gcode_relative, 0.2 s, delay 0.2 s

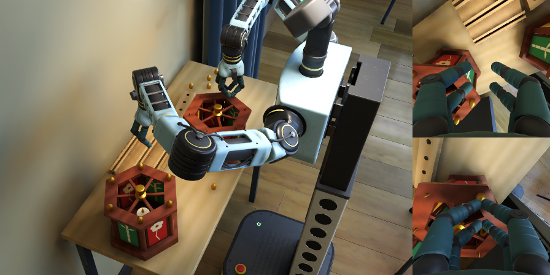R 317 -86 216, 0 0 -100, -83 -55 0, 0, tips 19 -6 130, 19 7 131, -19 7 131, -19 -5 131. L 444 240 245, 0 0 -100, -48 -88 0, 28, tips 18 22 131, 19 -22 131, -19 -22 131, -19 22 131. Base. Camera -65 1085 1285, 25 -64 -73, -92 -39 2

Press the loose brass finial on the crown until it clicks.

T1 G91 G1 X-0.2 Y0.3 Z-6.7
T1 M100 (thumb) 0.0 2.4 -0.9
T1 M100 (index) 0.0 -3.2 -1.9
T1 M100 (middle) 0.0 -2.9 -1.1
T1 M100 (ring) 0.0 3.0 -1.1
T2 G91 G1 X-0.3 Y0.1 Z0.1 A0.0 B0.0 C0.0 S27.5
